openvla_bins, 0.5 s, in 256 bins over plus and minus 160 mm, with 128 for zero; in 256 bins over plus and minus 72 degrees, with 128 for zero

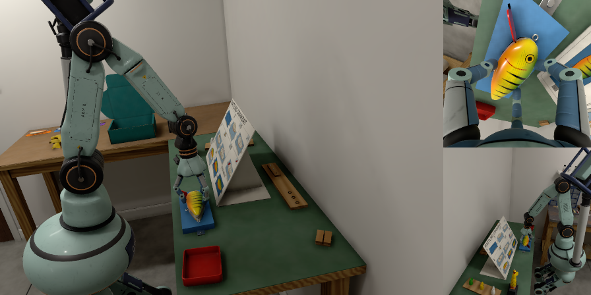R -83 167 1085, 16 94 31, 98 -19 10, 68, tips 0 -45 147, 36 20 146, -35 20 146. Base. Camera 625, -10 -91 -40

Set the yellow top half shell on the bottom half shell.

129 133 129 137 126 129 92 128 128 128 129 128 128 127 128 128 128 128 128
